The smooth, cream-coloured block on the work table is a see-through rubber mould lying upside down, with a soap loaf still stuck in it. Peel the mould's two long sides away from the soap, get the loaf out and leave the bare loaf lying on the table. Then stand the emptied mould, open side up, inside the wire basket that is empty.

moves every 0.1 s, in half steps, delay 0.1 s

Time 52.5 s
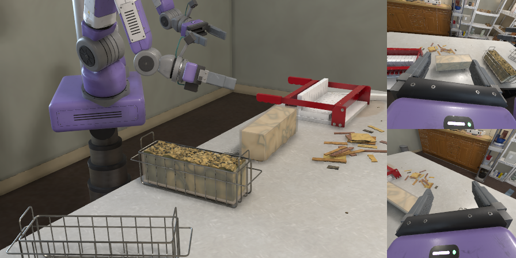C520 R523583553596528491499473404094e442497570 L516574676571525434431506428094e437496726

hold
R503506505499496503500
R505514513501488506500
R513526527502476511500
R519538540503466517500
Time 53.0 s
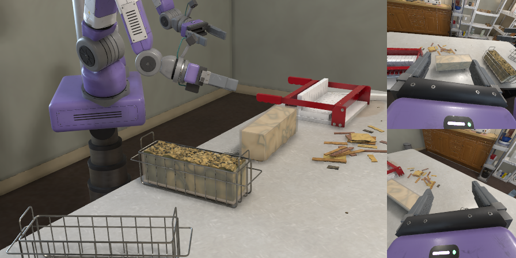C520 R524586556595532500509474404094e443498569 L516574676571525434431507428094e437496726

R523548551503458521500
R523552556502452524500
R522554557501450525500
R521554555501450525500
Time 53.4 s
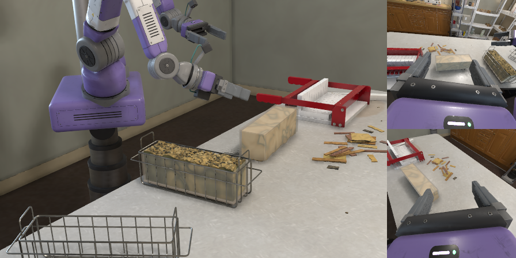C520 R529597567583547531544480413094e451502566 L516574676571525434431507428094e437496726

R518554554503450526500
R518554554503450526500
R516556551502454524500
R514560547501458522500
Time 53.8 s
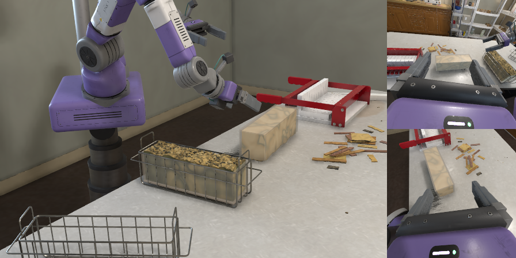C520 R533608578557559558575492434094e463511563 L516574676571525434431507428094e437496726

R511570538500468516500
R510584529502480511500
R508594521500490504500
R506596515
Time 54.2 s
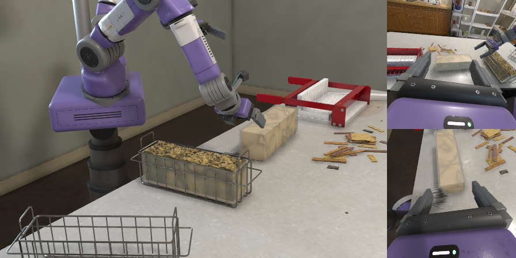C520 R535626585540563567586500448094e476525562 L516574676571525434431507428094e437496726

R506588510500500500500
R504574507
R503554505
R501534502
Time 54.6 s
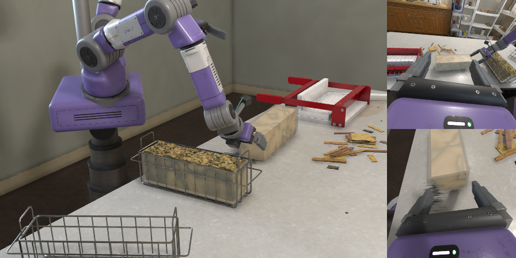C520 R536642587540563567586500448094e482537559 L516574676571525434431507428094e437496726

R500516500
R500504500
hold
hold
R504504507
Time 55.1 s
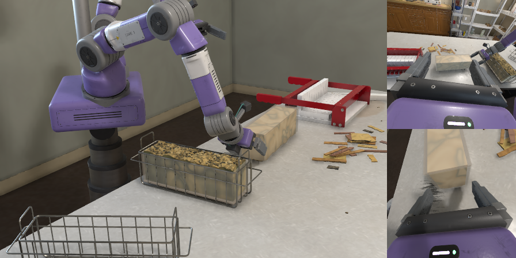C520 R536644587540563567586500448094e483539558 L516574676571525434431507428094e437496726

R508508514
R511508519
R513504518
R513502518
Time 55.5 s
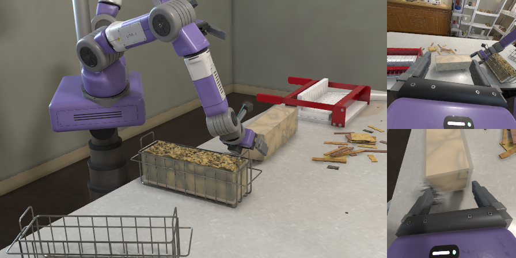C520 R539645590540563567586500448094e484540560 L516574676571525434431507428094e437496726

R511502519
R510500517
R509500516
hold
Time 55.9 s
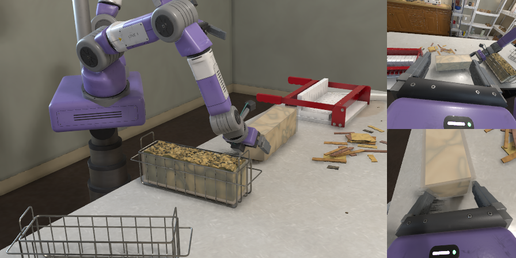C520 R541645594540563567586500448094e486541561 L516574676571525434431507428094e437496726

hold
hold
R500500500500498500490
R500500500500498500490
R500500500500500500460
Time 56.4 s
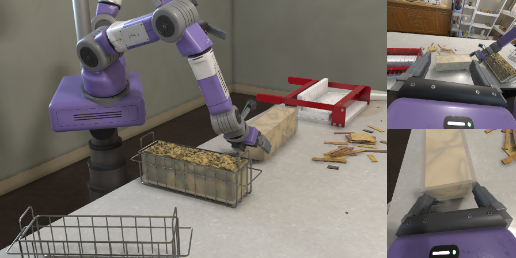C520 R541645594540563567586500449094e486541561 L516574676571525434431507428094e437496726

R500500500500500500460
R500500500500500500460
hold
hold
hold
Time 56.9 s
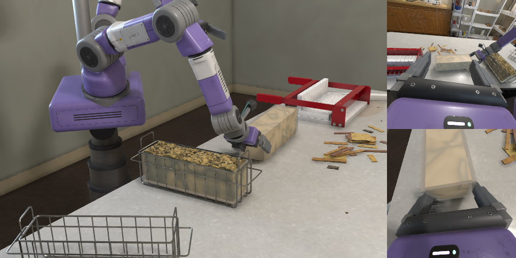C520 R541645594540563567586500449092e486541561 L516574676571525434431507428094e437496726

R501500502500500500490
R501500502500500500490
R501500502500500500490
R501500502500500500490
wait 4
R502490503498500501500
R503476505495500503500
R505456509491500505500
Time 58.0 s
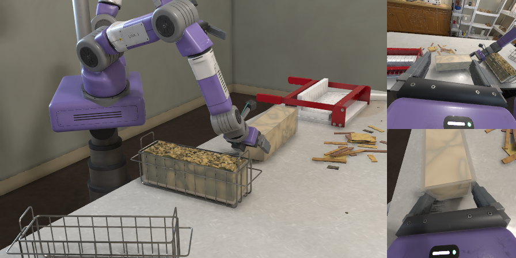C520 R541645594540564566586500448090e485539562 L516574676571525434431507428094e437496726

R508438514490500506500
R513422522491500505500
R519404528491498505500
R521398536490498506500
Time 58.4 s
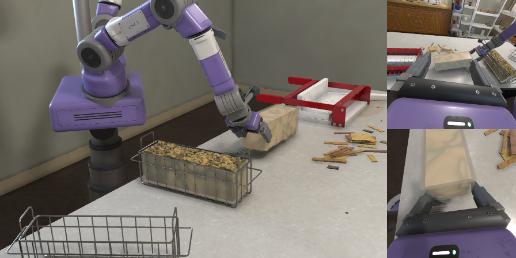C520 R543633597536573559585500448090e483524571 L516574676571525434431507428094e437496726

R525398543491500505500
R528406551491500505500
R534412554488498507500
R538414561488498507500
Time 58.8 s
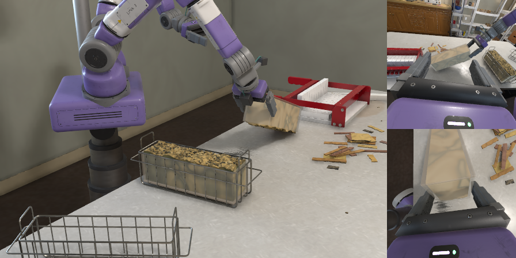C520 R548615606530582549585500448090e479510586 L516574676571525434431507428094e437496726

R539416567486500508500
R541424571488500507500
R543432570488498507500
R542440568486498508500
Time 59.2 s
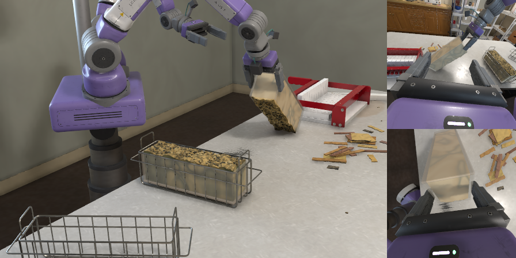C520 R555600619522591536585500448090e480507603 L516574676571525434431507428094e437496726

R540444569488500507500
R535446560488500507500
R532444551488500507490
R525436539490500506490
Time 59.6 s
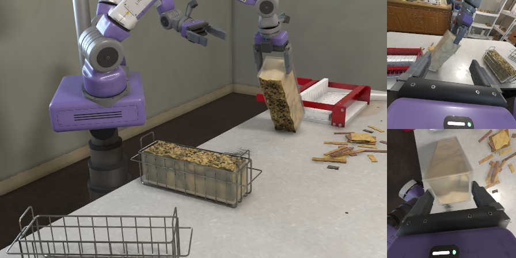C520 R563591632514596523586500448091e484512618 L516574676571525434431506428094e436496726

R519440528493498504460
R514432513494488501490
R512452497491476501460
R508450479492458498490
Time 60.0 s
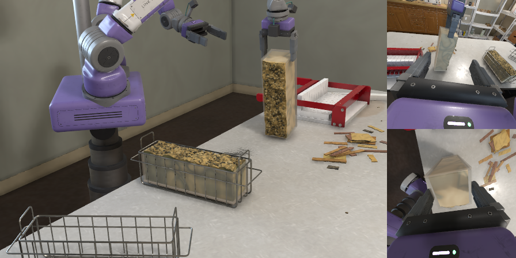C520 R566582636505599513588502453090e489519623 L516574676571525434431506428094e436496726

R502466468492444498490
R500470461492440498490
R498482462492438498500
R498482469493438500500
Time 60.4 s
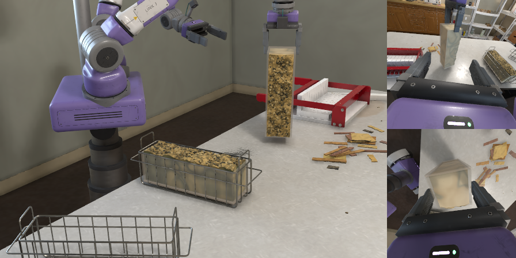C520 R567579629500600506600500492090e492522620 L516574676571525434431506428094e437496726

R499484475492438498500
R502484480492438498500
R507482484491438496500
R516482491489440493500
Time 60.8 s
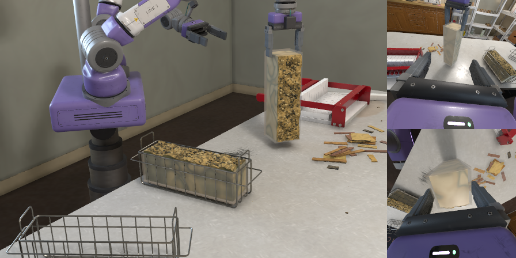C520 R568579624500600499592501538090e493523618 L516574676571525434431506428094e437496726

R525484499487440489500
R534482503487440486500
R540482505486442485500
R547482505485442479500
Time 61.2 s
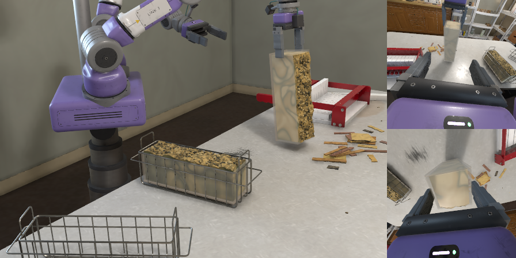C520 R574580624508599493566500575090e495527619 L516574676571525434431506428094e437496726

R551482505485442474500
R556478509488444472500
R556480509490450471500
R543492507491464473500
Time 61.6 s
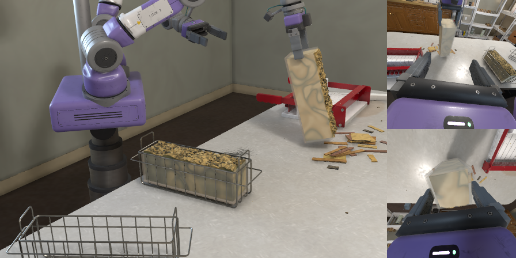C520 R586580625526596493529499596091e496528619 L516574676571525434431506428094e437496726

R521502504492478475500
R490504503493490476500
R463500508496498477500
R438492513496502477500
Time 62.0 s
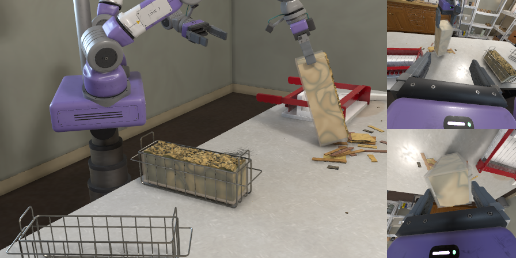C520 R588586625538592494514501599090e490518618 L516574676571525434431506428094e437496726

R421494516497500479500
R410502516499500482500e424428524
R405514516498500485500
R402528515496500486500
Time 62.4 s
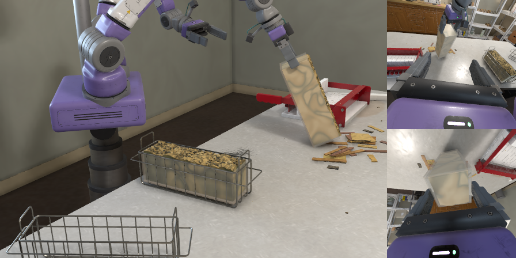C520 R573588628553584492515500599090e473503624 L516574676571525434431506428094e437496726

R399540517497500490500
R398552516498500492500
R402558515498500492500
R411566515498500492500
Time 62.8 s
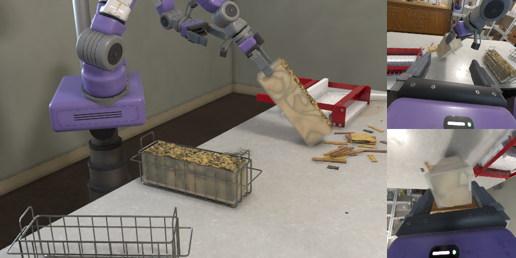C520 R554596631564576491515500599090e460501642 L516574676571525434431507428094e437496726

R418574514497500490500
R423580510497500490500
R429582509498500489500
R440584508497500490500
